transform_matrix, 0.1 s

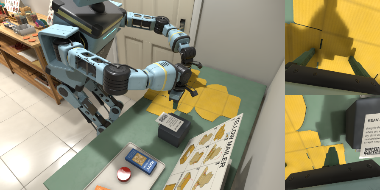R 584 -176 67, -2 -1 -100, -20 -98 1, 0. L 594 140 15, 1 0 -100, -22 -97 0, 110. Base. Camera 625 -886 715, -23 74 -64, 96 29 0
right matrix: 0.980 -0.199 -0.015 0.584 -0.199 -0.980 -0.007 -0.176 -0.014 0.010 -1.000 0.067; gripper: 0.000
left matrix: 0.975 -0.224 0.006 0.594 -0.224 -0.975 -0.003 0.140 0.007 0.001 -1.000 0.015; gripper: 0.110
base: 0.000 0.000 0.000

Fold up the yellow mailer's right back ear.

right matrix: 0.980 -0.199 -0.014 0.586 -0.199 -0.980 -0.007 -0.176 -0.012 0.010 -1.000 0.061
left matrix: 0.980 -0.197 0.000 0.562 -0.197 -0.980 0.005 0.129 -0.001 -0.005 -1.000 0.008
